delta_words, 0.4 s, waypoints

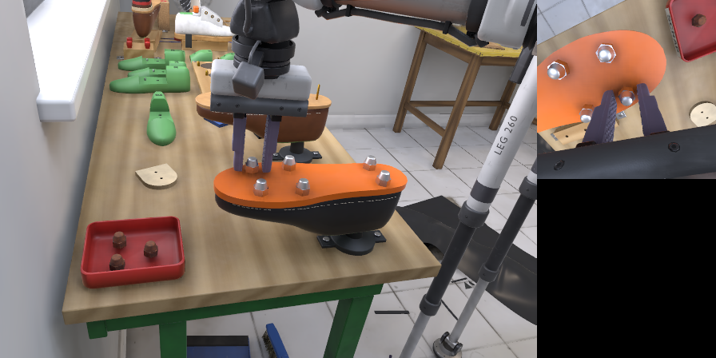R 7 264 468, 0 100 0, -100 0 -8, 25. Camera 395, 5 53 85, 99 -10 0

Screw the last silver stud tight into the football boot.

R right 0 ccw 6 close 18
